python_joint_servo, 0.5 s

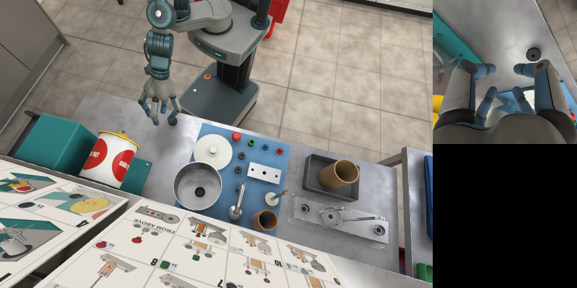R joints 38 -74 14 124 10 17 -84, 571 105 121, 44 12 -89, -40 91 -8, 56, tips 0 -37 157, 37 0 157, 0 38 158, -38 0 157. Torso joints 541. Base. Camera 783 501 850, -31 -20 -93, -58 82 2
arm.servo_j([0.660, -1.291, 0.240, 2.157, 0.176, 0.292, -1.466])
arm.gripper.move(0.056)
arm.move_thumb(0.000, -0.037, 0.157)
arm.move_index(0.037, 0.000, 0.157)
arm.move_middle(0.000, 0.038, 0.158)
arm.move_ring(-0.038, 0.000, 0.157)
torso.move(0.541)
base.move(0.000, 0.000, 0.000)

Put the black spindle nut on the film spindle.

arm.servo_j([0.527, -1.063, 0.452, 1.904, 0.005, 0.778, -1.531])
arm.move_middle(0.000, 0.037, 0.158)
